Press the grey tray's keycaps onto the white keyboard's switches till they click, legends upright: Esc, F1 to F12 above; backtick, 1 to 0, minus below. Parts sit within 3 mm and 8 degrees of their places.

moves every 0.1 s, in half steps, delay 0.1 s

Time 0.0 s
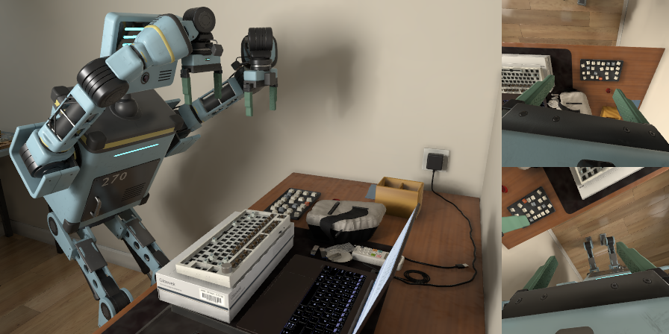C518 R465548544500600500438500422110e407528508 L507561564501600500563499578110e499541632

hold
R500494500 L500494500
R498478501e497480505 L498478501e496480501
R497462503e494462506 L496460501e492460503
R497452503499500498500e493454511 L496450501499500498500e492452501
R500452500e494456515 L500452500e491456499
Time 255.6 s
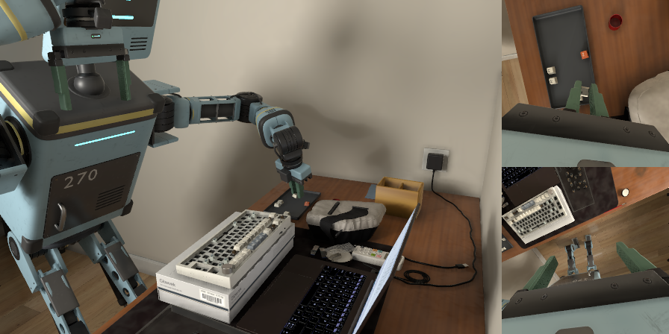C518 R430531434500600499439500421110e372512398 L533625550517594528551516416016e497563607

L459462396489572529500
L457468392485572526500e526488451
L455472391484574522500
L453472391483576518500
L453476391482576516500
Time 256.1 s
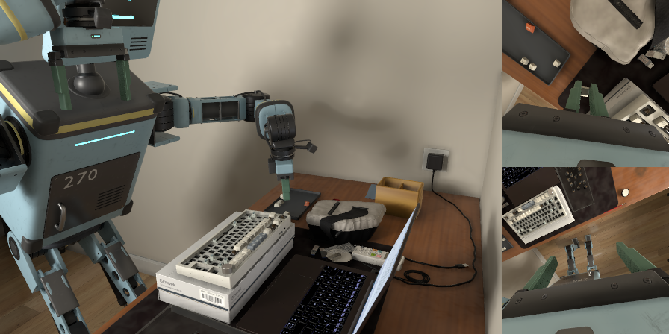C518 R430531434500600499439500421110e372512398 L522617524508599510489511401016e503561596

L452478389479574513500
L451480390478574510500e518498439
L451482390477576506500e515498438
L449482391475576502500e513504437
L449486391475574500500e509508434
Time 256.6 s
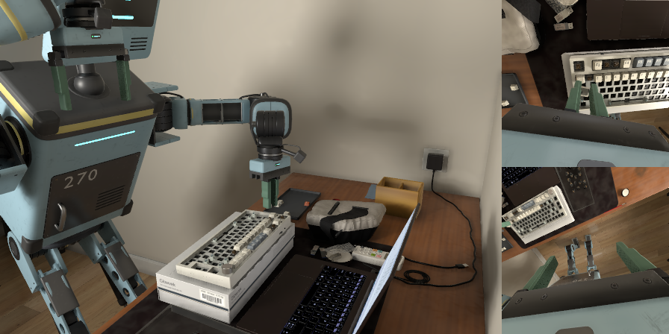C518 R430531434500600499439500421110e372512398 L506610491497599486421489439016e509561576

L449488391472574497500e506512430
L447490391470574493500e503514434
L447496393469572489500e500518437
L449500399468570487500e497520440
L457508415470566485500e496524455
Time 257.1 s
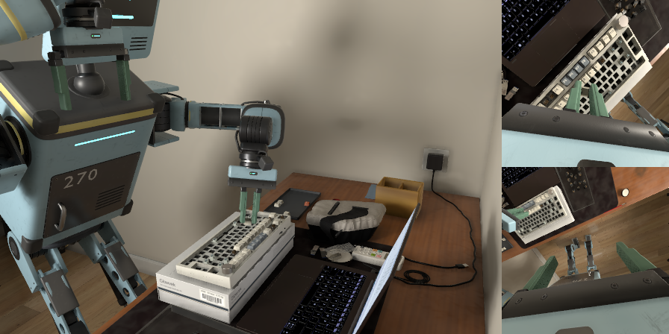C518 R430531434500600499439500421110e372512397 L492608462487593466401489507016e509565557

L465512434469560483500e495528472
L477514457474550485500e496524487
L485518473481536487500e497518497
L491516486489520493500
L496512495
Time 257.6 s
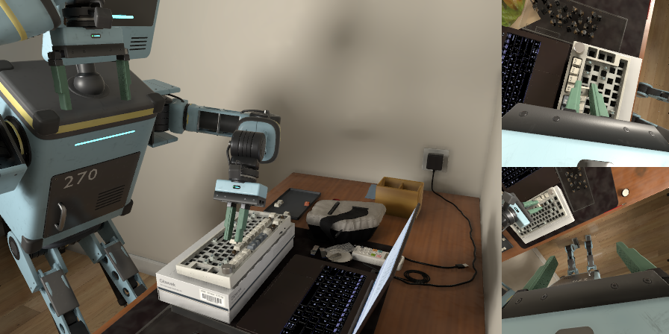C518 R430531434501600499439500421110e372512397 L485612450481587454411505546016e508570552

L500506500
L500504500
hold
hold
hold
L500508500
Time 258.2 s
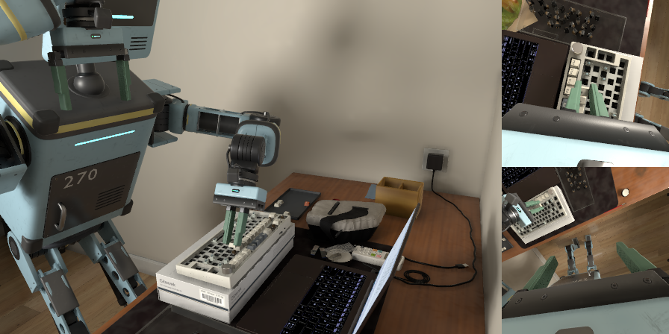C518 R430531434500600499439500421110e372512397 L485613450481586454412506547016e508571552

L501516497
L501518497
L500514500
L500510500
L500506500499500498510
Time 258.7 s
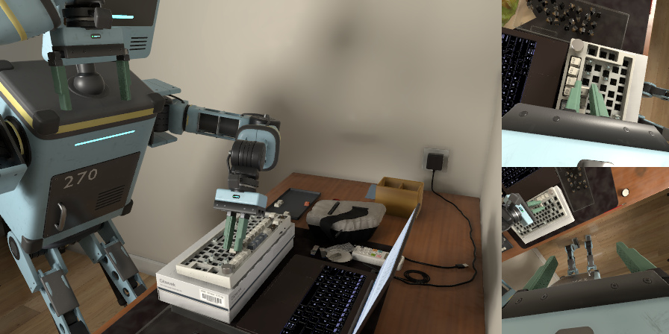C518 R430531434500600499439500421110e372512397 L485617450481586453412506547016e507573552

L500504500499500498503
hold
L502500499500500500497
L500500500
L500500500500500500497
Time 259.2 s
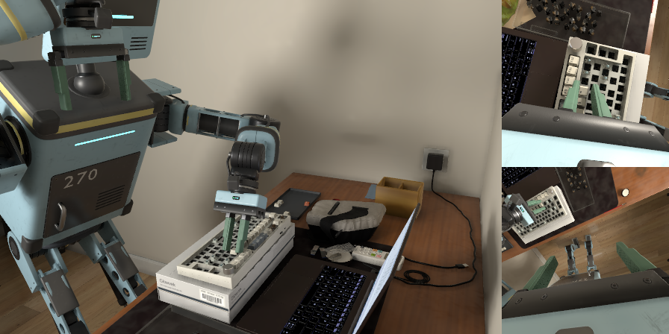C518 R430531434500600499439500421110e372512397 L485617450482586453412506547022e507573552

L500498500
L499490503
L499482503
L501486502
hold
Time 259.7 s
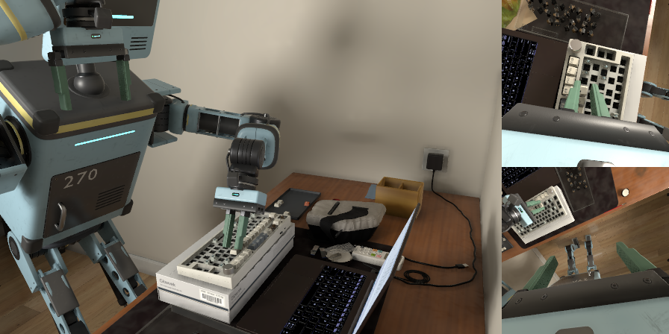C518 R430531434500600499439500421110e372512397 L485615450482586453412507547019e508573552

L500500500
hold
L500500500500500500481
hold
hold
hold
